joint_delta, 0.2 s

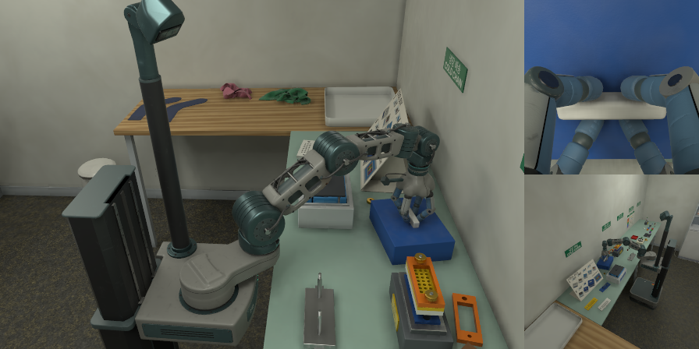R joints -41 11 52 52 0 76 -26, 633 364 945, 0 0 -100, 56 83 0, 30, tips 0 -25 157, 25 0 158, 0 24 158, -25 0 158. Torso joints 593. Base. Camera 344 -796 1789, -13 85 -52, 99 12 -5

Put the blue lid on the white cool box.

R500499499498500503500482t500522488i468500481m500467480r533500480 B500500500
